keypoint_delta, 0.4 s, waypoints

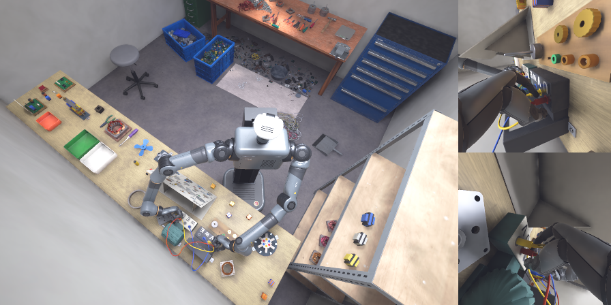R -288 1440 201, 54 58 -61, 73 5 69, 5, tips 23 32 124, 25 68 124, 6 40 64, -13 38 60. L -57 1443 39, -68 59 -43, 53 -2 -85, 13, tips 24 -26 124, 26 -71 123, 6 -40 65, -13 -38 60. Base. Camera 1517, 2 90 43, 100 -2 0

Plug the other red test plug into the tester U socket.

R499495501t500500500i500500500m500500500r500500500 L503496502496500506505500492t499494500i500502501m500500501 B500500500
